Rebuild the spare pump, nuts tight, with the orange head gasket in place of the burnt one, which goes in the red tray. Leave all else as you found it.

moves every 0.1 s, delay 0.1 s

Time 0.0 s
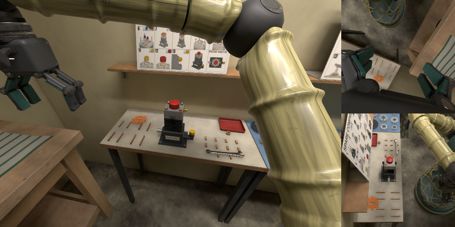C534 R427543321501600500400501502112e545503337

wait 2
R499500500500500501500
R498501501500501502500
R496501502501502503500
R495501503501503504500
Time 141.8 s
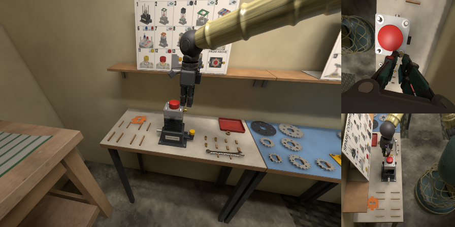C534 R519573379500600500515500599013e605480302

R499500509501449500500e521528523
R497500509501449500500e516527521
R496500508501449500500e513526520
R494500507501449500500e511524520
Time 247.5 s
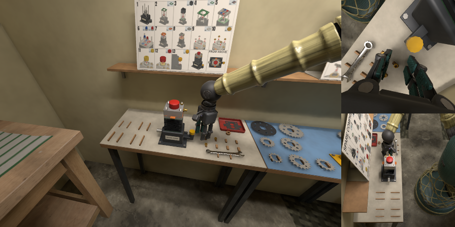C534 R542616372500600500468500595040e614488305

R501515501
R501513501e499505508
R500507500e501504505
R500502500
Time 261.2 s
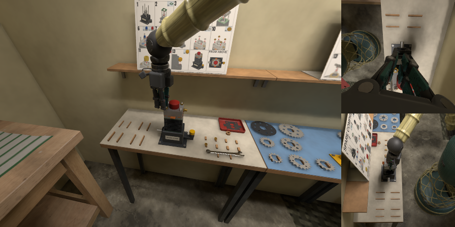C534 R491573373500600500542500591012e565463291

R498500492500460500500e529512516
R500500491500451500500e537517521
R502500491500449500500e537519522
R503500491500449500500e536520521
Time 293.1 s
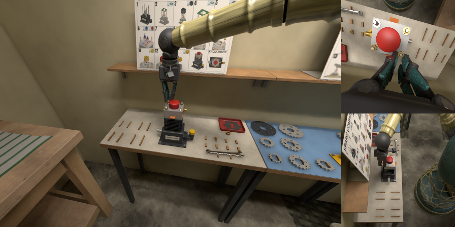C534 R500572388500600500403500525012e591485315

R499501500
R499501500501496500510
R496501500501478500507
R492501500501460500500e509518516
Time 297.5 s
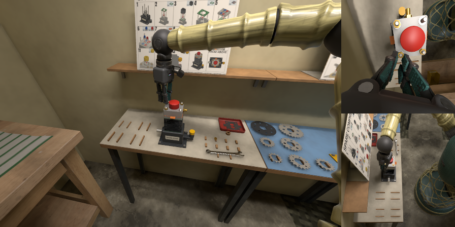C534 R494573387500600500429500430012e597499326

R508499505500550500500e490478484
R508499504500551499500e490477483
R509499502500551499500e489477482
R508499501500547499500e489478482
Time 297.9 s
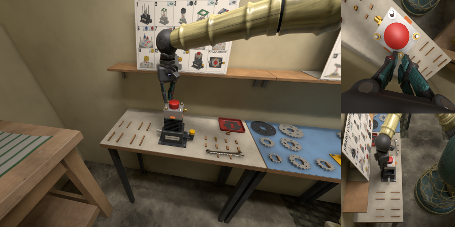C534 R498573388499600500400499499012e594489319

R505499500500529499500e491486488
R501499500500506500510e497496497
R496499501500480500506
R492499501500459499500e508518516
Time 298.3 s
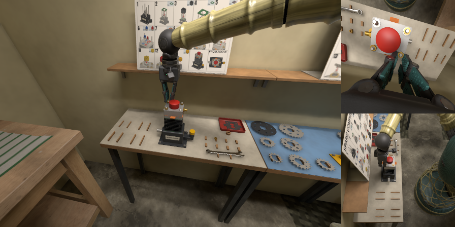C534 R499573388500600500401500511023e592487317

R491500499500451499500e510523519
R491501497500449500500e510522518
R492500495501449500500e509521516
R492500494501449500500e509521515
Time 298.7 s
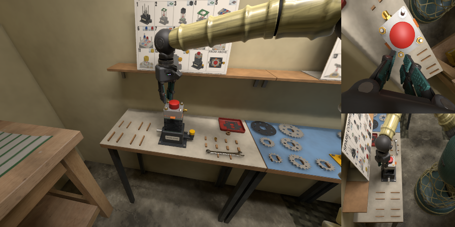C534 R495573387500600500420500440018e597497325

R494500493500449500500e509521514
R495500492500450500500e509520512
R497500491500450500500e509520511
R499500491500453500500e509519510
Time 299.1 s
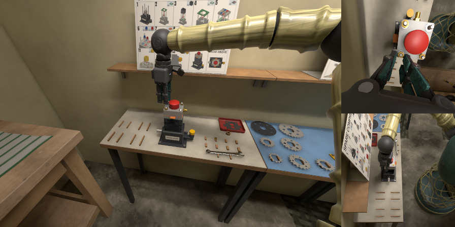C534 R493573384500600500484500401019e601505330

R500500494500470500500e506512506
R499501498500493500482e501503502
R500501504500520500500
R501500507500541500500e492484492
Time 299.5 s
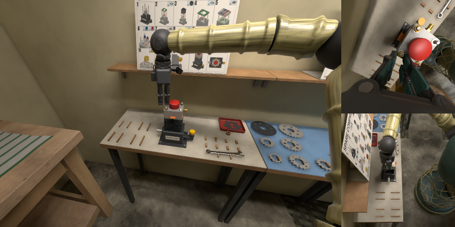C534 R493573383500600500497500400013e601507331

R502500509500550500500e491482490
R504500509499551500500e490480488
R506500507500551500500e490479487
R507499506500551499500e491479486
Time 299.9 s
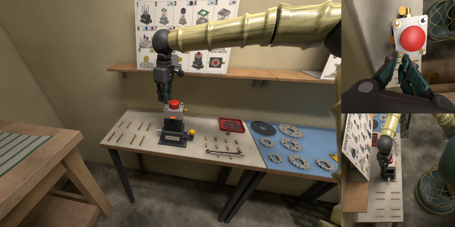C534 R494573387499600500429499429012e598499326

R508500505500551499500e490478485
R508500503500550499500e489477483
R509499501500550499500e489477481
R508500500499547499500e489479482
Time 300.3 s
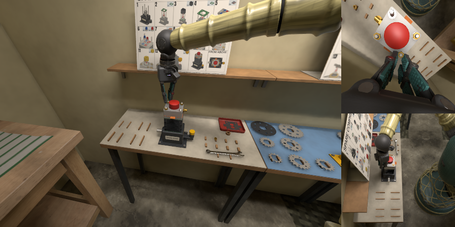C534 R498573388499600500400499499012e594490319

R505499500499529499500
R502499500500510499500
R500499500
hold
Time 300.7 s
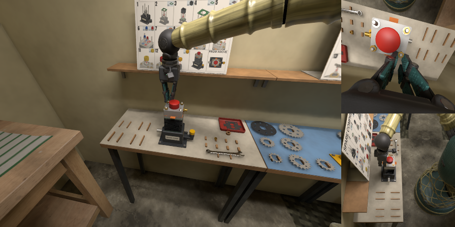C534 R500573388500600500403500525012e592486316

hold
hold
R499499500500496500510
R496499500500478500507
R493500500500460500500e510519516
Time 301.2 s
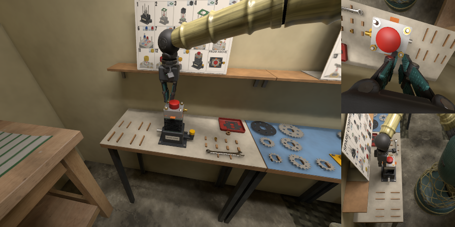C534 R499573388500600500401500511020e592487317

R491501499501451500500e512524519
R491501498501449500500e510523518
R491500495500449500500e508521516
R492500494500450500500e508521515
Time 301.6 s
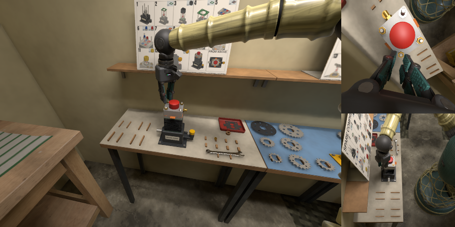C534 R495573387500600500420500440019e597497325

R494500493500449500500e509521514
R496500492500449500500e509520512
R497500491501449500500e509519511
R498500491501454500500e509518510
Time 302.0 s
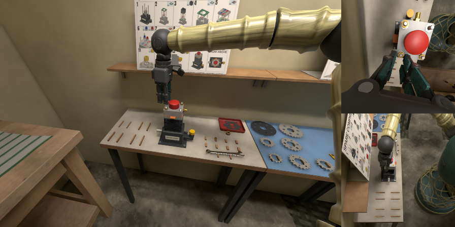C534 R493573384500600500484500401019e601506330

R499500494500471500500e505512506
R500500498500493500481e500503501
R501500504500520500500
R501500508499541500500e492484493
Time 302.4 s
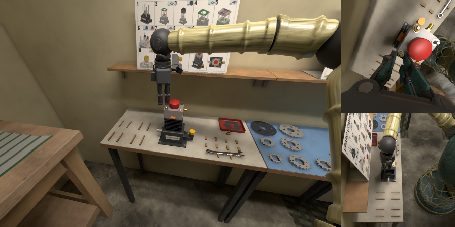C534 R493573383500600500497500400014e601507331

R502500509499550500500e491482491
R503500509500551500500e491480489
R505500508500551499500e491479487
R506500507500551499500e490479485
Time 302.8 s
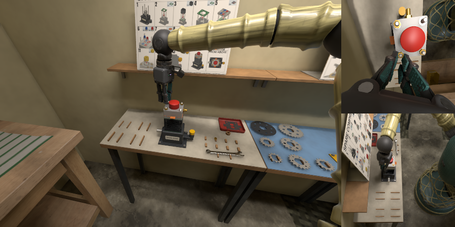C534 R494573387500600499430499429012e598499327

R507500505500551500500e491478484
R508500504500551500500e491477483
R509500502500551499500e489476482
R508500501500548499500e489478482
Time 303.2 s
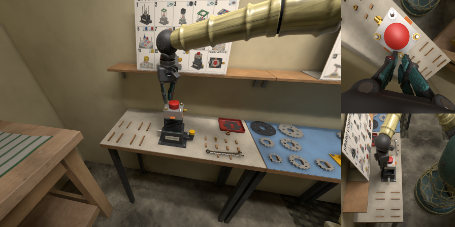C534 R498573388499600500400499498012e594490320

R505500501500530499500e492486488
R501499501500507499510e496496497
R496499501501480499506
R492499501501459500500e508518515
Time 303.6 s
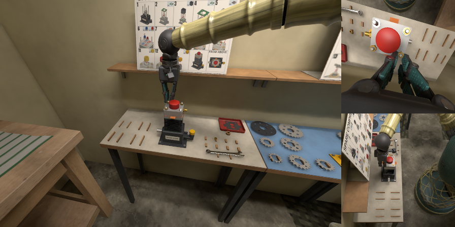C534 R499573388500600500401500512019e593488318

R491500499500450500500e511524519
R492501498500449500500e510523518
R492500495501449500500e508521516
R492500493501450500500e508520514
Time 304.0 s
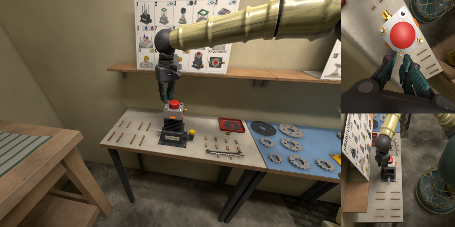C534 R495573387500600500420500440019e597497325

R494500493500450499500e508521514
R495500492500450500500e508520513
R497501491500449500500e510520511
R499500491501452500500e509518509
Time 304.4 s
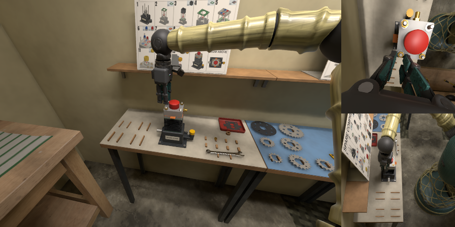C534 R493573384500600500484500401019e601506330

R499500494500470500500e506512506
R499500499500494500482
R501500504500520500500
R501500507499541500500e492485492
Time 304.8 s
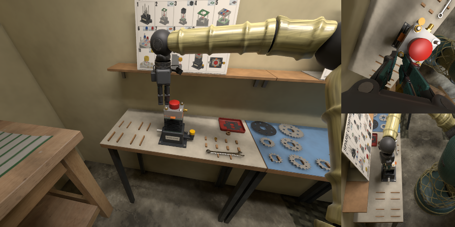C534 R493573383500600500497500400013e601507331

R502500509499550500500e491483491
R503500509500551500500e491481489
R505499508500551500500e491479487
R506499507500551500500e491479485
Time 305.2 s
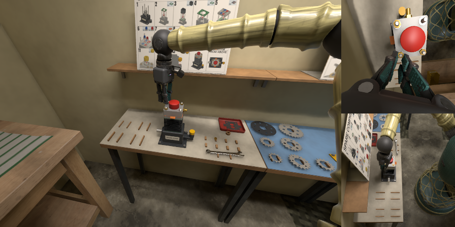C534 R494573387499600500429499430012e598500327

R508500505500550499500e491478484
R508500504500550499500e490477484
R509500502500550499500e489477482
R508499501500547499500e489478482
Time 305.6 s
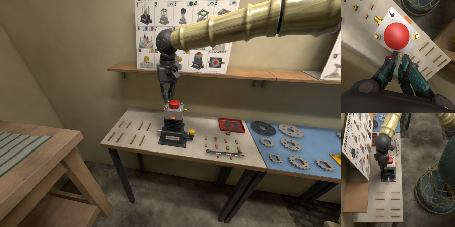C534 R498573388499600500400499499012e594490320

R505499500500529499500
R501499501500507499510
R496499501500480500506
R492499501501460500500e509518515
